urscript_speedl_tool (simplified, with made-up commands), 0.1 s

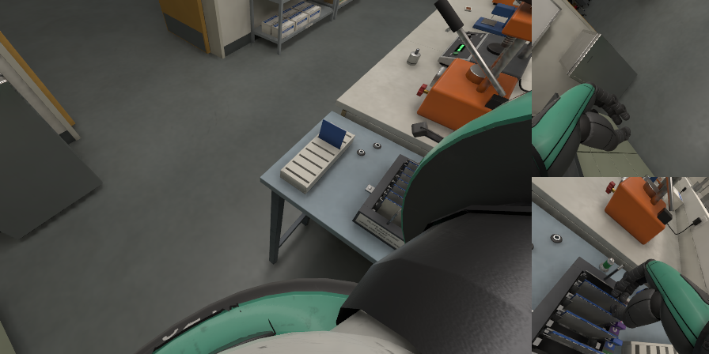R 429 518 378, 2 100 1, 65 -2 76, 8, tips 15 35 124, 23 58 125, 5 58 126, -10 40 61, -22 39 55. L -550 353 39, -2 100 0, 48 1 -88, 9, tips 14 -35 124, 23 -58 126, 6 -59 125, -10 -41 66, -21 -40 59. Base. Head -29 54. Camera 631, 0 81 58, 100 0 0

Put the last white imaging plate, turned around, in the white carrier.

right: speedl(in_tool([0.000, 0.002, -0.088, 0.00, 0.00, 0.00]), a=5)
right: rq_move(232)
right: set_thumb([0.000, 0.000, 0.000])
right: set_index([0.000, 0.000, 0.000])
right: set_middle([0.000, 0.000, 0.000])
right: set_ring([0.000, -0.017, 0.000])
right: set_little([-0.004, -0.007, 0.010])
left: speedl(in_tool([0.000, 0.000, 0.000, 0.00, 0.00, 0.00]), a=5)
left: rq_move(233)
left: set_thumb([0.000, 0.000, 0.000])
left: set_index([0.000, 0.000, 0.000])
left: set_middle([0.000, 0.000, 0.000])
left: set_ring([0.000, 0.000, 0.000])
left: set_little([0.000, 0.000, 0.000])
set_base([0.000, 0.000, 0.00])
set_head([0.00, 0.00])
